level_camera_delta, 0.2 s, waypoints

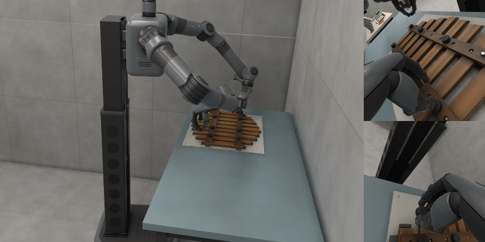R 118 726 1698, 0 100 0, -81 0 59, 17, tips 17 30 123, 25 64 124, 6 63 125, -13 42 58. L 355 748 2027, 1 100 2, 41 -3 91, 30, tips 17 -23 124, 26 -70 124, 6 -70 124, -13 -40 67. Base. Camera 814, 2 38 93, 100 -4 0

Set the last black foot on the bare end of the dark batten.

R518498552500518500485t500504499i500497499m500498499r500500501 L499512501498501501503t498503501i500500500m500500500r500500500
